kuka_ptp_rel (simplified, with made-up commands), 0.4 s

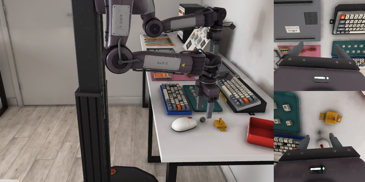R joints -8 4 -19 95 -15 -85 14, 378 -107 873, 0 0 -100, 34 -94 0, 70. L joints 11 6 14 89 18 -102 -32, 488 373 985, 0 0 -100, 0 -100 0, 110. Torso joints 931. Base. Camera 180 -1068 1386, -7 91 -41, 100 8 0

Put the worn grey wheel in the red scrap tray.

R: PTP_REL {A1 0.58, A2 0.78, A3 -1.08, A4 -3.62, A5 0.70, A6 3.37, A7 0.37}
R: GRIP(29.8)
L: PTP_REL {A1 0.03, A2 0.00, A3 0.02, A4 -0.06, A5 -0.01, A6 0.03, A7 -0.02}
